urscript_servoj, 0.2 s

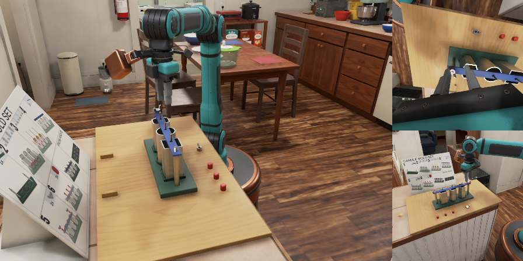R joints 19 1 85 0 95 34, 626 -190 185, 0 0 -100, 79 61 0, 33. Base. Camera 1549 -106 537, -89 1 -45, 2 100 -1
servoj([0.3256, 0.0099, 1.4765, 0.0035, 1.6556, 0.5930])
rq_move(179)
set_base([0.000, 0.000, 0.0000])

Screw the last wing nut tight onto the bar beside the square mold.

servoj([0.2712, 0.0077, 1.4906, 0.0032, 1.6455, 0.4381])
rq_move(172)
set_base([0.000, 0.000, -0.0001])
